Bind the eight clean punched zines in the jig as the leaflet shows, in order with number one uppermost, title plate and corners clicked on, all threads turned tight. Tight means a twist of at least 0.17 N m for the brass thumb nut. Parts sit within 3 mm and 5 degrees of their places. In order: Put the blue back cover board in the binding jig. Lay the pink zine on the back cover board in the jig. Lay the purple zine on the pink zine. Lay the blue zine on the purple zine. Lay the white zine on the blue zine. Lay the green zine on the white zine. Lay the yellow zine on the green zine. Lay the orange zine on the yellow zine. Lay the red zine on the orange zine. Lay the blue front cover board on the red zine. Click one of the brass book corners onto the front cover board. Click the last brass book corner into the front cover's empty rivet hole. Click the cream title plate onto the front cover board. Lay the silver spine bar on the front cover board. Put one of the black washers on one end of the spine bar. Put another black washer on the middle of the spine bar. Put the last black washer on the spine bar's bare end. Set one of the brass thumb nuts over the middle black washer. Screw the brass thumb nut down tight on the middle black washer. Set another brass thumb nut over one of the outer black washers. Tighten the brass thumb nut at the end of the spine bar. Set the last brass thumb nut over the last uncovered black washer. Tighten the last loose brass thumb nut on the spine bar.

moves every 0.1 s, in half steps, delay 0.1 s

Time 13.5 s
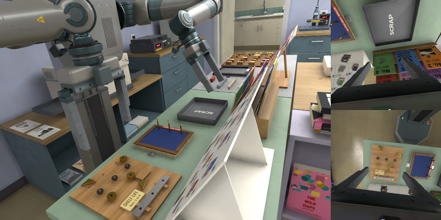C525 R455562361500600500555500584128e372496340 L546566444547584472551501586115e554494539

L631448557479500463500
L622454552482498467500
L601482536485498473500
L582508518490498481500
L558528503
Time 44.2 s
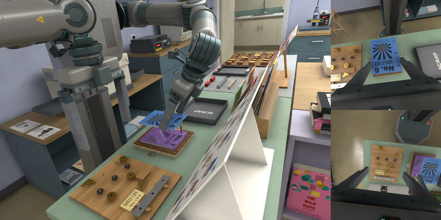C525 R455562360500600500555500584128e373495340 L492583407457587525551500586107e525505474

hold
L499502502500500500500
hold
hold
hold
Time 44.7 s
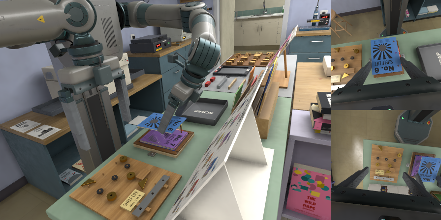C525 R455562361500600500555500584128e373495340 L492585407457587525551500586107e525506474

L500498504
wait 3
L500502504
L499506506
L499512506
L499518506
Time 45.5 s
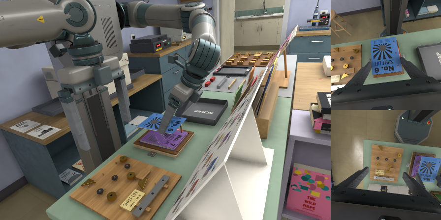C525 R455562361500600500555500584128e373495340 L492586407457587525551500586107e525507474

L499526506
L498532503
L498544503
L498552503
L498548503
